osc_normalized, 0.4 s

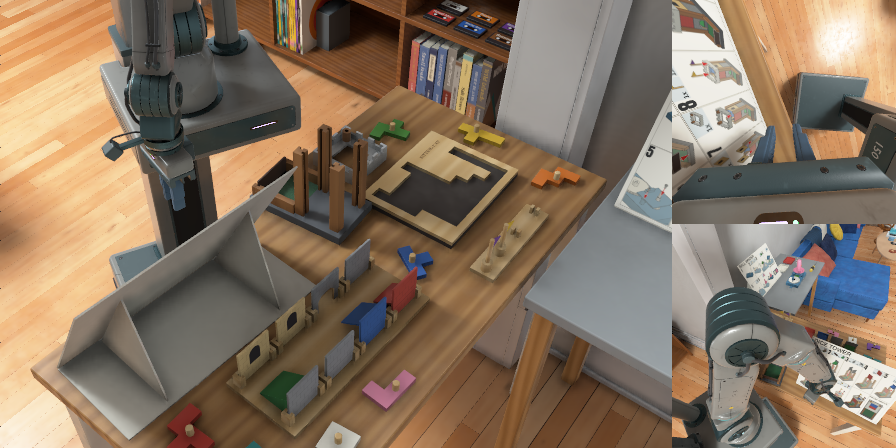R 354 -113 135, 0 0 -100, -99 -17 0, 24. Base. Camera 1383 -311 1079, -63 32 -71, 44 90 1

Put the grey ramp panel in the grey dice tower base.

[0.003, 0.000, 0.140, 0.000, 0.000, 0.000, 0.56, -0.001, 0.000, 0.002]
